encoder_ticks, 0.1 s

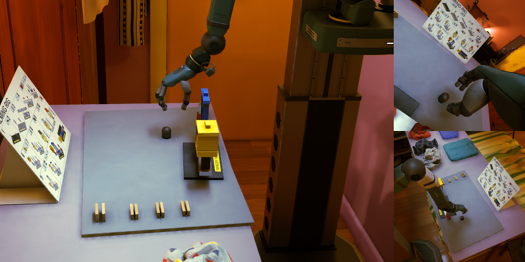R joints 94 56 114 -27 1, 39 -516 125, 1 0 -100, -9 -100 0, 44, tips 15 18 125, 24 77 125, 6 77 125. Torso joints 835. Base. Camera 1665 -644 885, -88 11 -46, 11 99 4
3119,2688,3342,1740,2060,44,15,18,125,24,77,125,6,77,125,835,0,0,2048

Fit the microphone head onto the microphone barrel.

3120,2751,3278,1742,2052,44,15,17,125,24,77,125,6,77,125,835,0,0,2048
